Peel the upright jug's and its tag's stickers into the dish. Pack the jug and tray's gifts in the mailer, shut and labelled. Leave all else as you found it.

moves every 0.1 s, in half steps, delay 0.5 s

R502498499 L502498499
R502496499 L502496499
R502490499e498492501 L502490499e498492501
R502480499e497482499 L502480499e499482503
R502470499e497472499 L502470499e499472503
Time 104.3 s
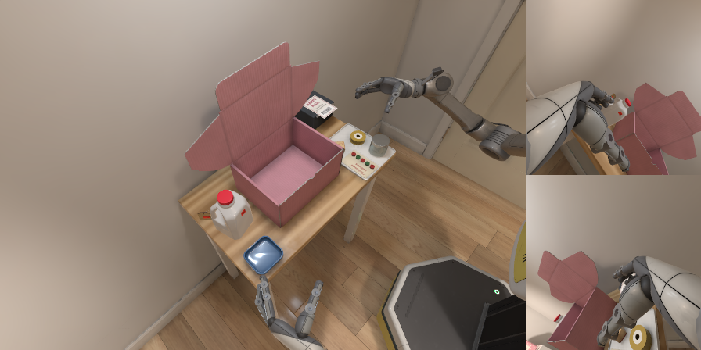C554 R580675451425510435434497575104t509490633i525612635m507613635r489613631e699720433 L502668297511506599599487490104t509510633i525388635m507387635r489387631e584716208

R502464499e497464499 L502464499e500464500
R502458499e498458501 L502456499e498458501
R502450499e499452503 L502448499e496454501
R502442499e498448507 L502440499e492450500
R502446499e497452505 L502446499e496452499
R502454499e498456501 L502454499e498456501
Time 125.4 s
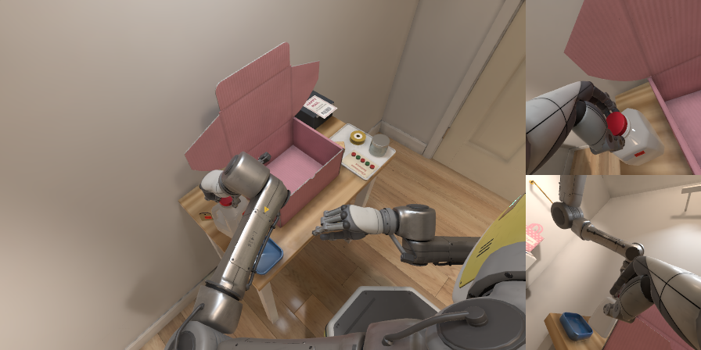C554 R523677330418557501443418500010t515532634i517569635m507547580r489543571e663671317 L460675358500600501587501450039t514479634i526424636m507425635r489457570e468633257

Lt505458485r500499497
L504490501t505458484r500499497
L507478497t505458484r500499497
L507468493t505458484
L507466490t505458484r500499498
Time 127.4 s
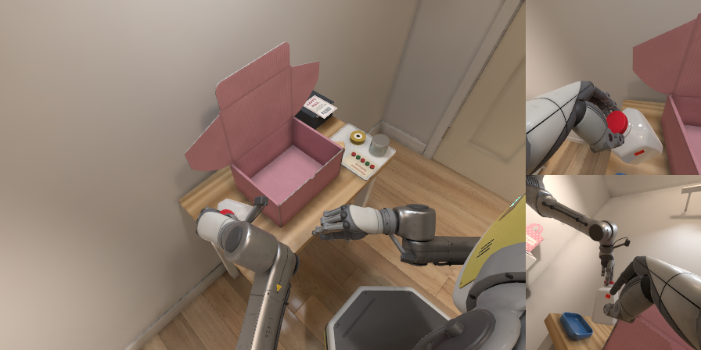C554 R523677330418557501443418500010t515532634i517569635m507547580r489543571e663671317 L463669336505584553597509476036t514477634i527425636m507426635r489454561e484642215

L519526462537484492500t506458484e626546466
R488504499 L520526465536484494500t506458484m500518493
R466512500 L521526466536484494500t506458484i496524492
R446518501 L521528466536484491500t506458484
R438518501 L520530468536482491500t506458484
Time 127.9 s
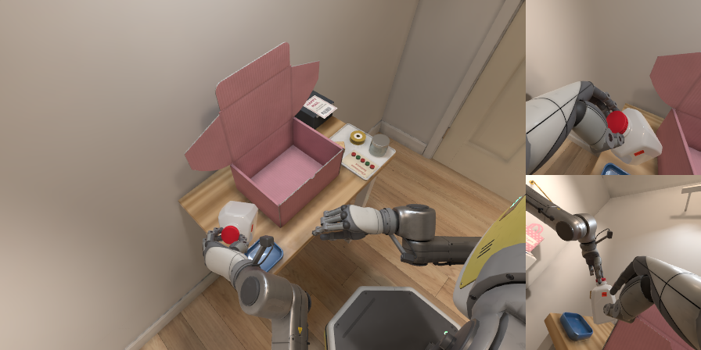C554 R523677330418557501443418500010t515532634i517569635m507547580r489543571e663671317 L466673326502564577600506492036t514477634i527424636m506426635r489454561e508652200

R438518501 L517530475529486493500t506458484
R438518501 L512528486t506458484
R438518501 L506528495506498499500t506458484
R438520501500500497500 L501528498t506458484
R453514501 L501524498t506458484
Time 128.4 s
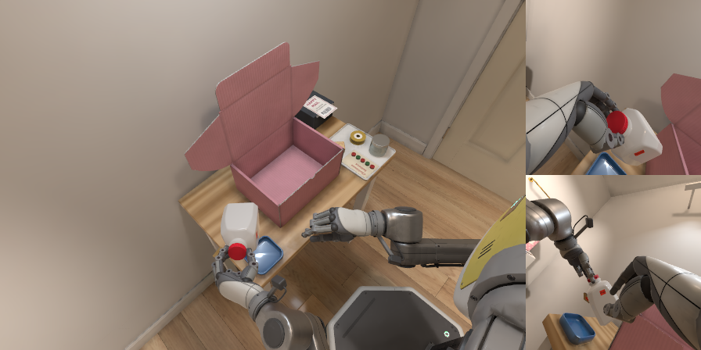C554 R513681330418557501443418500010t515532634i517569635m507547580r489543571e652674317 L470679318494537593600499507036t514477634i527424636m506426635r489454561e546663200

R478506500 Lt506458484
Lt506458484
L504496501t506458484
Lt506458484
Lt506458484
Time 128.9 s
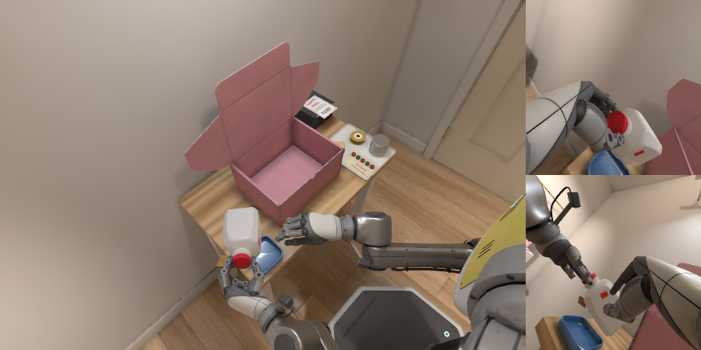C554 R497686330418558500442418501010t515532634i517569635m507547580r489543571e636675316 L471686316491531595599497510036t514477634i527424636m506426635r489454561e559667207

R502498501e504500508 Lt506458484i496525492
Re505500513 Lt506458484
Lt506458484
Re505502506 Lt506458484
Lt506458484
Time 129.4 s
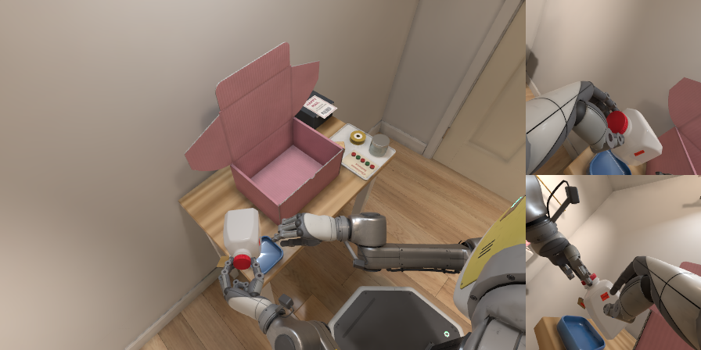C554 R497686330418558500442418501010t515532634i517569635m507547580r489543571e636675316 L472686316491531595599497510036t514477634i527424636m506426635r489454561e560667207

Lt506458484
Lt506458484
Lt506458484
Re505498486 Lt506458484
R491498499500502503500e493498483 Lt506458484
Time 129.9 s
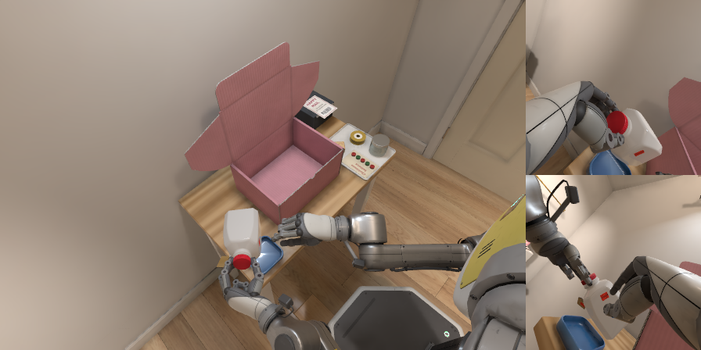C554 R497686330418558500442418501010t515532634i517569635m507547580r489543571e637675318 L472686316491531595599497510036t514477634i526424636m506426635r489454561e560667208

R478500500e479496481 Lt506458484m500517494
R468500500500502503500e473496483 Lt505458484
R470500501502502501500e474498489 Lt505458484
R477498501500502500500e480498491 Lt505458484i496525491
R486498502e487500494 Lt505458484
R488496499500500500500 Lt505458484
R490498498 Lt505458484
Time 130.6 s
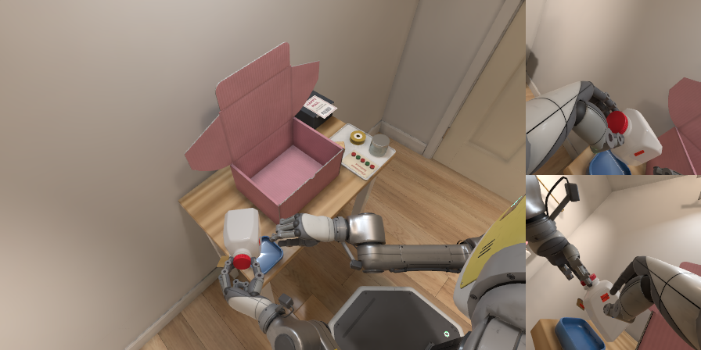C554 R494686330418557501443418501010t515532634i517569635m507547580r489543571e632675316 L472686316491531595599497510036t514477634i526424636m506426635r489454561e560666208

R496502499 Lt505458484
R500504500 Lt505458484
R503506500 Lt505458484
R503506500 Lt505458484
R502506501i499502501 Lt505458484
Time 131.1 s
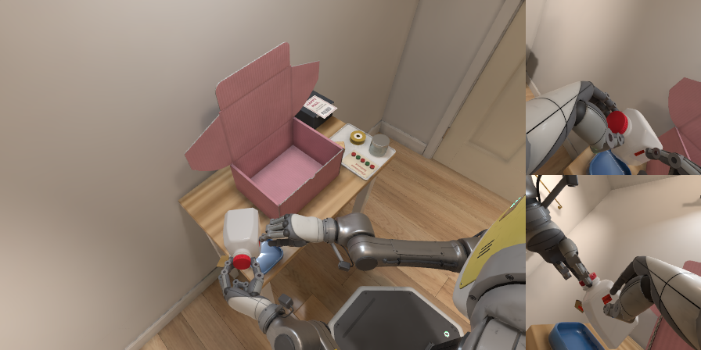C554 R488686330417556503444417502010t515532634i517569635m507547580r489543571e628675315 L472686316491531595599497510036t514477634i526424636m507426635r489454561e560667207

R500506500 Lt505458484
R500508500 Lt505458484
R500508500i499503501 Lt505458484
R500508500 Lt505458484
R500508500 Lt505458484
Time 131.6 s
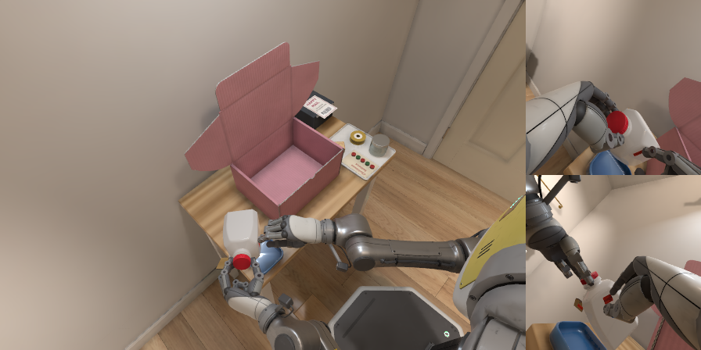C554 R487688330417556503444417502010t515532634i517568635m507547580r489543571e628675315 L471686316491531595599497511036t514477634i526424636m507426635r489454561e560667208

R498508499 Lt505458484
R497508500 Lt505458484
R497508500 Lt505458484
R497508500 Lt505458484
R500506500i499504500 Lt505458484
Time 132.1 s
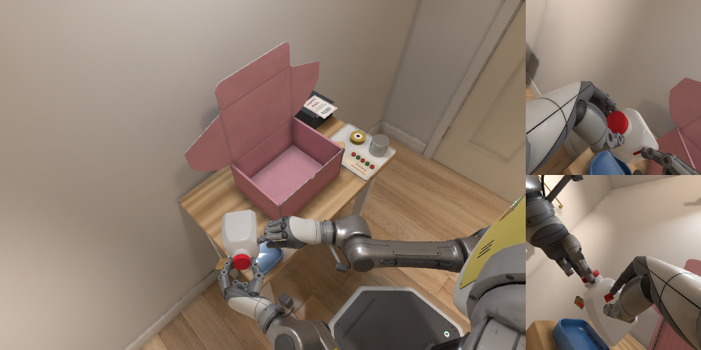C554 R487689330417556503444417502010t515532634i516569636m507547580r489543571e628675316 L471686316490531595599497511036t514477634i526424636m507426635r489454561e560667208

R503504500 Lt505458484
R506502499 Lt505458484
R506502499i499505501 Lt505458484
R507500500 Lt505458484
R509500501 Lt505458484
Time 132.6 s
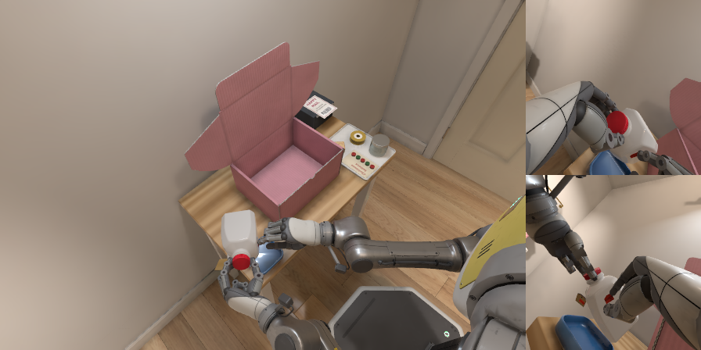C554 R487691330417556503444417502009t515532634i516568635m507547580r489543571e627675316 L471686316490531594599497511036t514477634i526424636m507426635r489454561e561667208

R510500500 Lt505458484
R510500500 Lt505458484
R510500500 Lt505458484
R510500500i500499500 Lt505458484
R510500500i500498500 Lt505458484
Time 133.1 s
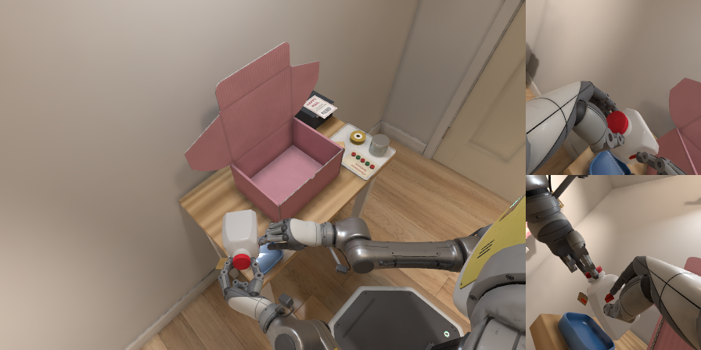C554 R488692330417556503444417502011t515532634i516570635m507547580r489543571e629675316 L471686316491531595599497511036t514477634i526424636m507426635r489454561e560667208

R512498501 Lt505458484
R517496500i500498500 Lt505458484
R526492498 Lt505458484
R530492499 Lt505458484
R530492499 Lt505458484
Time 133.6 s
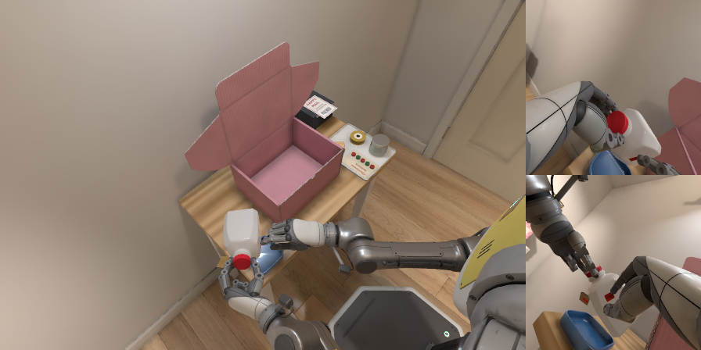C554 R490692330418556503444417502011t515532634i516572636m507547580r489543571e630675316 L472686316491531595599497510036t514477634i526424636m507426635r489454561e560667207

R520494499 Lt505458484
R510496500 Lt504458484
Lt504458484
R503498500 Lt504458484
Lt504458484
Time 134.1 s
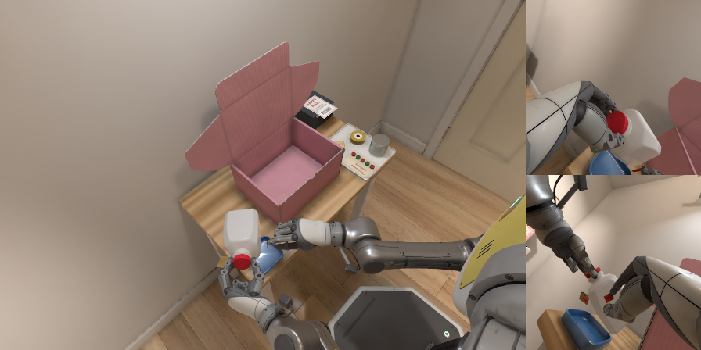C554 R495691330418557503443418502010t515532634i516570636m507547580r489543571e636675316 L472686316491531595599497510036t514477634i526424636m507426635r489454561e560667207

Rt501503500i501496500 L497494500499500504500t504458484
Rt501505500i501493500 L477480501499506519500t504458484
R502498501501498496500t501505500i501493500 L458466500497510532500t504458484
R498496503501496484500t501505500i501493500 L447460499496512537500t504458484
R494492505502492472500t501505500i501493500 L450464499498512538500t504458484
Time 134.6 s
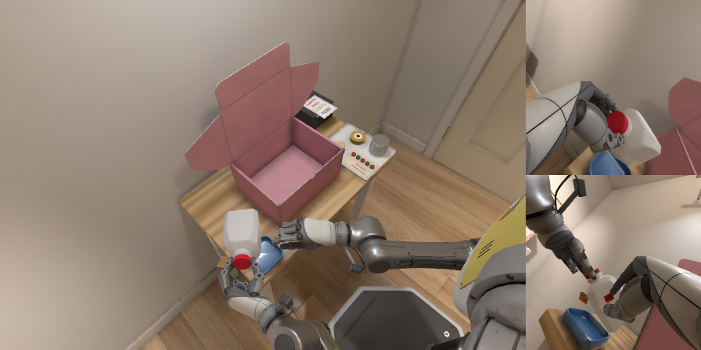C554 R497691330418556503444417502010t515532634i516569636m507547580r489543571e637675316 L471686316491531595599497510036t514477634i526424636m507426635r489454561e560667207

R493490507502492465500t501505500i501493499e476502517 L464472499498512538500t504458484
R494490508501492464500t501505500e472504537 L480482501497512539500t504458484
R496492509502492465500t501505500e469504551 L490488500497512539500t504458484
R495494507502492465500t501505500e465502561 L493490500498512538500t504458484
R493500507504492463500t501507498i501493498m500500499r500500499e457500565 L496492499498512538500t504458484
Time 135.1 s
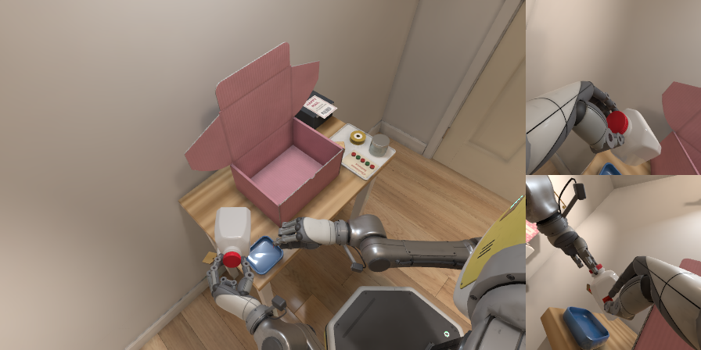C554 R496691330422562501438422500000t516538634i518561636m507547580r489543571e635675315 L463680316491531595598518503036t514477634i526424636m507426635r489454561e554669212

R493508507502490465500i501492498m500500496r500500497e451496573 L496492499498512538500t504458484
R493522507502490465500t500504498i500493498r500500497e452492583 L493492500496512537500t504458484
R494532508501490464500m500500496r500500497e449486591 L493490500496512537500t504458484
R493534510502492465500i501495498m500500497r500500497e446482591 L494490501498512538500t504458484
R493534510502492470500t501504499i500499500m500500499r500501498e449478579 L496492499498512538500t504458484
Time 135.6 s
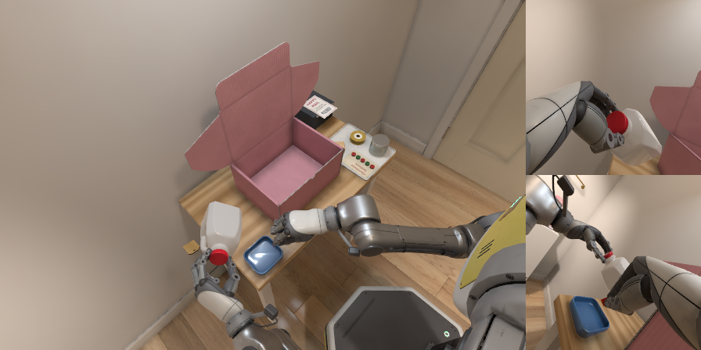C554 R495691332445584498417445493000t517543635i518557636m507547580r489543571e627676328 L457676316491531595586550491036t514477634i526424636m507426635r489454561e555672223

R494530505501496481500i500501500m500500501r500501500e468484553 L494492501498512538500t504458484e460500499
R494524501m500500503r500500502e485490529 L494490498495512538500t504458484e448494481
R493518495t501504499m500500503r500500503 L496490499495512538500t504458484e444492478
R488510496 L496490499496512537500t504458484
R485506497i500501500m500500502r500500502 L494492501496514537500t504458484
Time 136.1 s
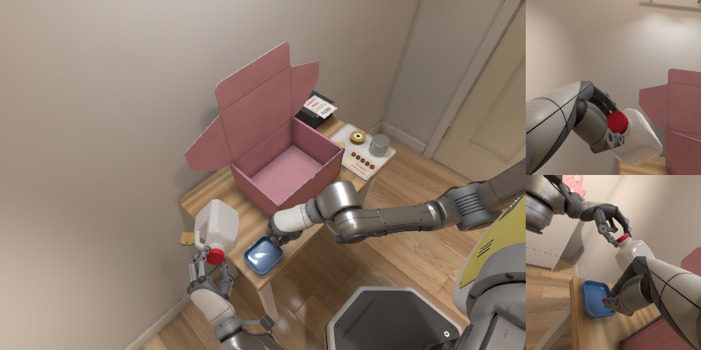C554 R494698334474596497405474485000t517541635i518553635m507547575r489543567e614672349 L455675316491531595563575482036t514477634i526424636m507426635r489454561e550674228

R484506499 L493492500496514537500t504458484
R482506497 L493492500496512537500t504458484
R483504496t501503499 L496490499499510533500t504458484
R485504494i500502500 L500494500498508520500t504458484
R485508497 L502496501t504458484
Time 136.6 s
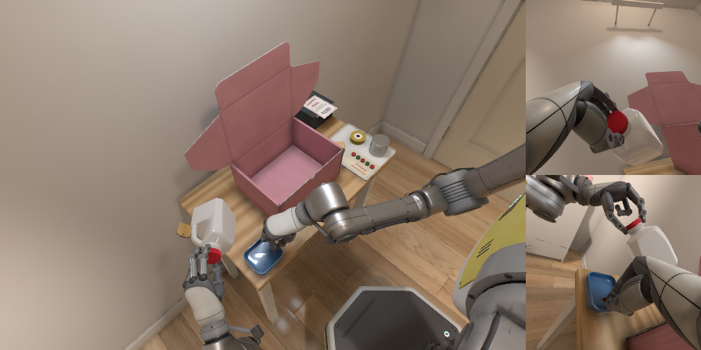C554 R491704334480598497403479484000t517541635i518554635m507547578r489544569e611671352 L453673316491531595533591474036t514477634i526424636m507426635r489454561e538672225

R487508498t501504499 Lt504458484
R488508499i500501500 Lt504458484
R490508498 Lt504458484
R490508498 Lt504458484
R494506498i500502500 Lt503458484
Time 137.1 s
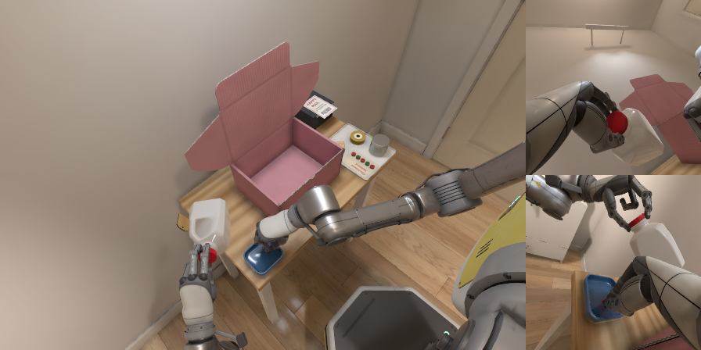C554 R486706333480598496403479484000t517541635i519554635m507547579r489544570e606670351 L452672316491531595506595470036t514477634i526424636m507426635r489454561e530671224

R498508499 Lt503458484
R501508498 Lt503458484
R503508500t501505499i500501500 Lt503458484
Rt505524491i504479490m500500498r500500498 Lt503458484
R503506500t508538481i507466479m500500496r500500497 Lt503458484
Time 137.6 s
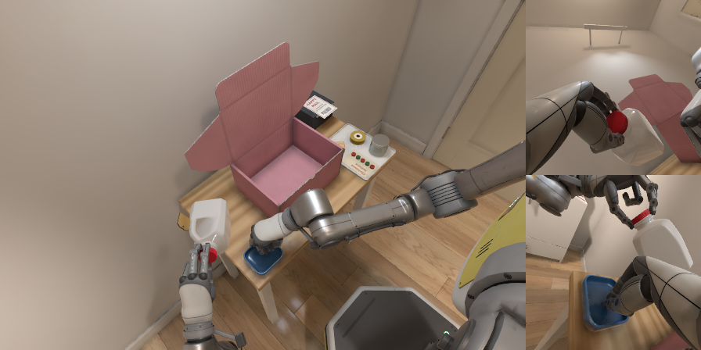C554 R483709333480598496403479484000t517541635i519553635m507547579r489544570e603669350 L452672316492531595506595470036t514477634i526424636m507426635r489454561e530671224

R500502500t509542477i509460474r500500497 Lt503458484
R500496500i509462475m500500497r500500497 Lt503458484
R498490499m500500497r500500497 Lt503458484
R500482500t506541477i509462475m500500497r500500497 Lt503458484
R504470501t506541477m500500497r500501497 Lt503458484m500516494
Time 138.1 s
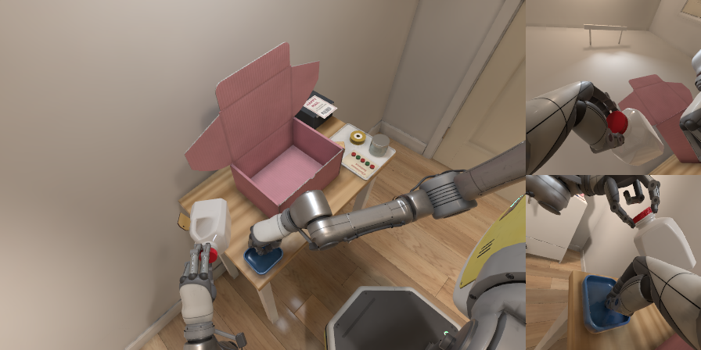C554 R482709333479598497404479484000t517543634i518554635m507547578r489544569e603669350 L452672316492531595506595470036t514477634i526424636m507426635r489454561e530671225

R513460502t506541477m500500497r500501497 Lt503458484
R524454504t506541477m500500497r500501497 Lt503458484
R527458504t508535481i508466480m500500497r500501497e514498529 Lt503458484
R518474503t506527486i506474486m500500497r500501497 Lt503458484
R509490501t504519491i504483492m500501497 L503498500t503458484
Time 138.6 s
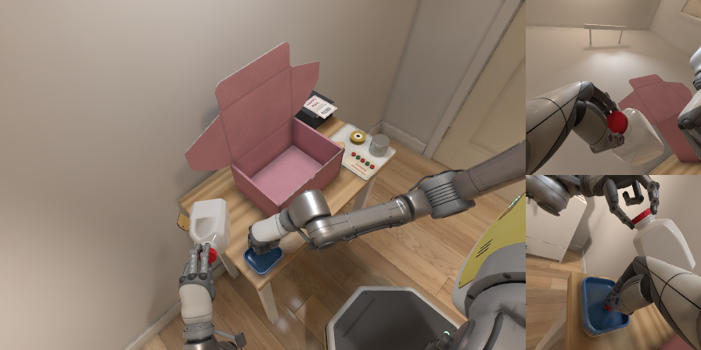C554 R482707333480598497403479484000t518545634i518554635m507547573r489544564e602669350 L452672316492531595506595470036t514477634i526424636m507426635r489454561e530671224

Rt502510495i502491496m500501497r500501497 Lt503458484
Rt500501499i501499500m500501497 Lt503458484
R506490499499498504500t500500499i501500500m500501499r500501500 L504498498501500506500t503458484
R520466499497498518500t499496499i500505501m500500503r500499504 L507502497499504519500t503458484
R533446501494496530500t498489500i498513501m500499509r500498507 L508504499497506532500t503458484
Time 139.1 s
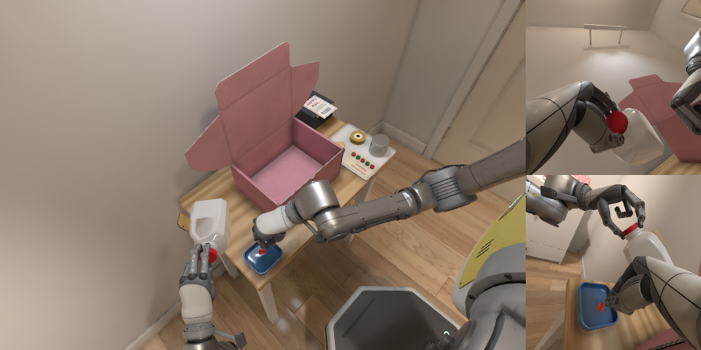C554 R486699333479598497404479484000t518545634i518554635m507547568r489546560e605668354 L452672316492531595506595470036t514477634i526424636m507426635r489454561e530671224

R538446502493494534500t498487500i498519501m500498513r500497511 L511506498497508539500t503458484
R536460501492494536500i498516500m500499510r500499508 L511506498497510539500t503458484
R532476500492496536500t499495500m500500507r500499506 L510506497497510539500t503458484
R529490501492496536500i499503499r500500503 L508506496497508539500t503458484
R528496502492494536500t500501500 L509508494498508538500t503458484
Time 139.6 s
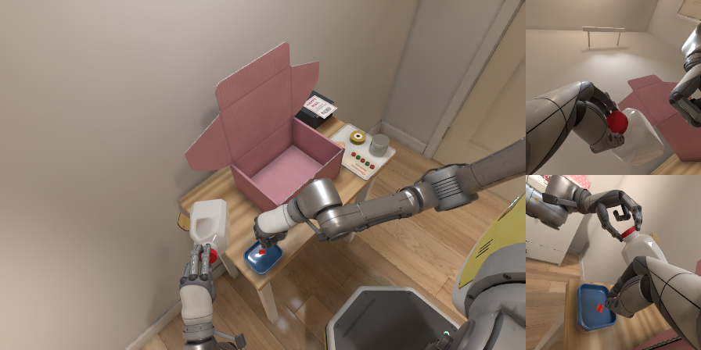C554 R488695333472596495406472483000t517540633i519555635m507548567r489546560e612670355 L452673315491531595498595469036t514477634i526424636m507426635r489454561e528671224

R526498501494494533500r500500501 L511506495496510537500t503458484
R517500500496498519500t500501501 L511506498495510538500t503458484
R507500500497500508500t500501501 L510506497497508539500t503458484
L508508496497508539500t503458484
Rt500501500 L510508497495510538500t503458484e483494500
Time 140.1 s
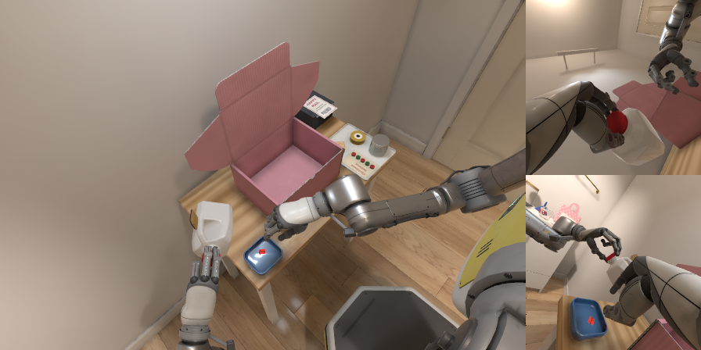C554 R494686333445582488420443482014t515529633i517572636m507547580r489544571e629673355 L454675315487529595463587468036t514477634i526424636m507426635r489454561e522669224

Rt500501500 L510506497495510538500t503458484e484494499
L510506497498508538500t503458484e485492494
L511506495498508538500t503458484e484490489
L512506496495510538500t503458484e485490490
L511506498495510538500t503458484e488492489
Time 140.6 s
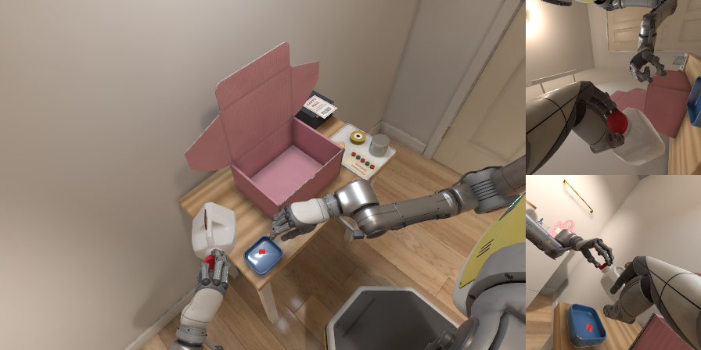C554 R496686333436575485427434482013t515530634i516572636m507547580r489544571e633673354 L456677314484527595434568470036t514477634i526424636m507426635r489454561e518667222

L511504498497508539500t503458484
L511506498498508538500t503458484
L514508498498508535500t503458484
L524514497496506527500t503458484
L534520497497504518500t503458484
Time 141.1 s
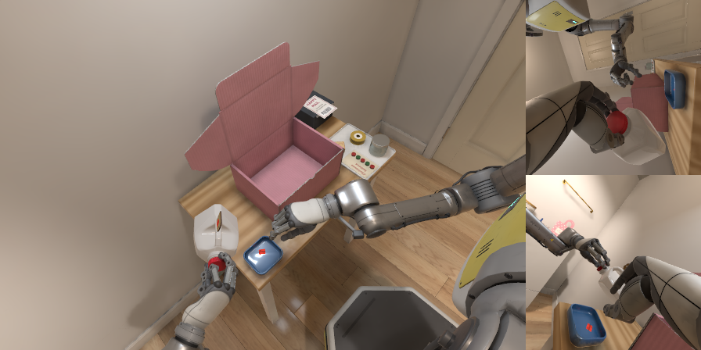C554 R496686333436575485427434482012t515531634i516572636m507547580r489544571e633673355 L458679313483524596412541474036t514477634i526424636m507426635r489454561e515665220

L541520497499504512500t503458484
L543520498499504512500t503458484
L544522499499504512500t503458484
L540520499500502510500t503458484
L524510500t503458484
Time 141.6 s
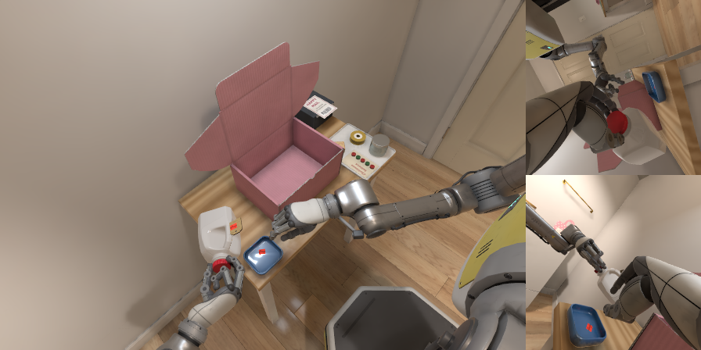C554 R496686333436575485427434482012t515531634i516572636m507547580r489544571e633673355 L461682312482522596403513479036t514477634i526424636m507426635r489454561e516664216

Lt503458484
L500498500500502500500t503458484
L500498500t503458484
Lt503458484
Lt503458484
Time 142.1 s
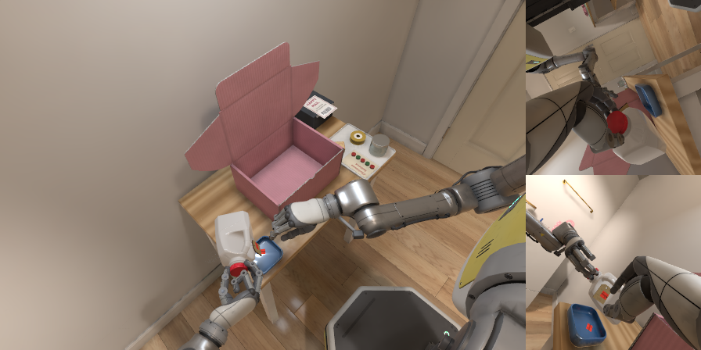C554 R496686333436575485427434482012t515531634i516572636m507547580r489544571e633673355 L471688312483520596402504482036t514477634i526424636m507426635r489454561e523665213

Lt503458484
Lt503458484
R498500499 Lt503458484
R489508495498500503500 Lt503458484
R479516492494502505500 Lt503458484
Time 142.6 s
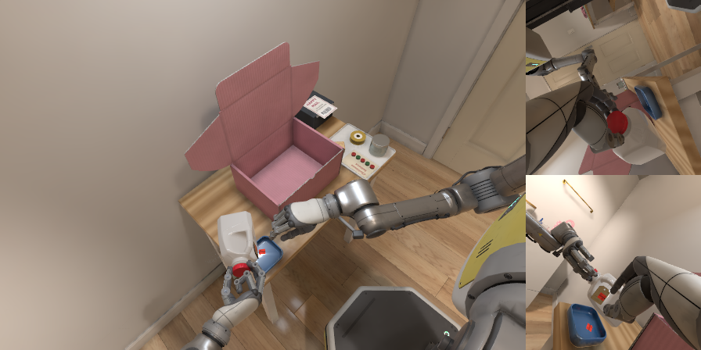C554 R496686333436575485427434482012t515531634i516572636m507547580r489544571e633673355 L471688312483520597402504482036t514477634i526424636m507426635r489454561e522665213

R472520491491504506500 Lt502458484
R472520491493504507500 Lt502458484
R477516491493502507500 Lt502458484
R480512493494502505500 Lt502458484
R483508496 Lt502458484
R488504496 Lt502458484
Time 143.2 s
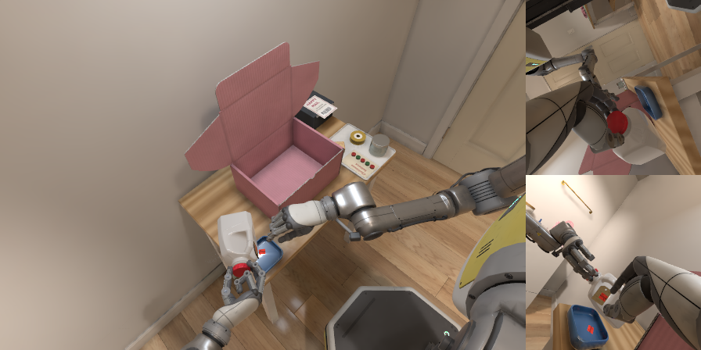C554 R493689332434573483428432485012t515531634i516572636m507547580r489544571e629674351 L471688312483520597402504482036t514477634i526424636m507426635r489454561e522665213

R490500498 Lt502458484
R492500497 Lt502458484
R495500497i500501500 Lt502458484
Lt502458484
Lt502458484
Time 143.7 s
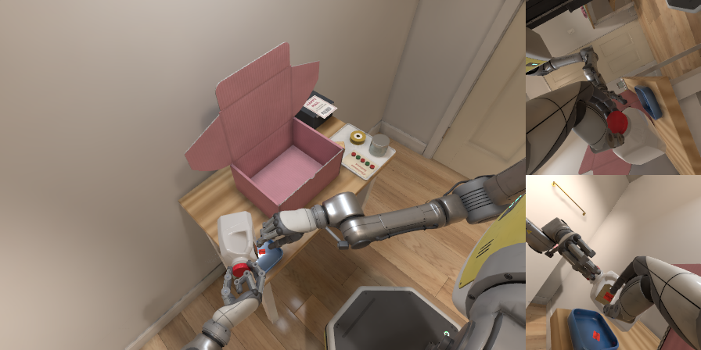C554 R486692330431570481431428490012t515531634i516572636m507547580r489544571e624674348 L471688312483520597402504482036t514477634i526424636m507426635r489454561e522665213

Ri499503501 Lt502458484
Lt502458484
R501500498 Lt502458484
R501504498 Lt502458484
R501506498i499504501 Lt502458484
